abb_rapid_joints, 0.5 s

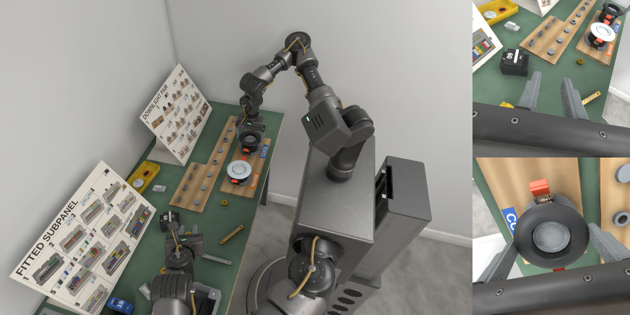R joints 125 60 -134 129 -70 5 62, 395 -402 70, 1 0 -100, 100 1 1, 102. L joints 82 63 -83 135 -35 -5 -90, 449 146 160, 30 -78 -54, -93 -36 0, 30. Torso joints 708. Base. Camera 148 536 1024, 21 -63 -75, -95 -30 -2
T_ROB_R: MoveAbsJ [124.7,60.0,-133.6,128.5,-69.7,5.0,62.4], vmax, fine, tool0;
T_ROB_R: g_MoveTo 102.0;
T_ROB_L: MoveAbsJ [82.2,62.8,-83.1,135.5,-35.4,-4.5,-90.2], vmax, fine, tool0;
T_ROB_L: g_MoveTo 29.9;
Set_torso [707.6];
Set_base [0.0,0.0,0.0];

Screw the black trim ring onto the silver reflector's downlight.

T_ROB_R: MoveAbsJ [118.8,60.6,-130.8,127.0,-69.5,1.9,61.3], vmax, fine, tool0;
T_ROB_R: g_MoveTo 92.3;
T_ROB_L: MoveAbsJ [82.3,62.4,-83.1,135.2,-35.5,-4.5,-90.0], vmax, fine, tool0;
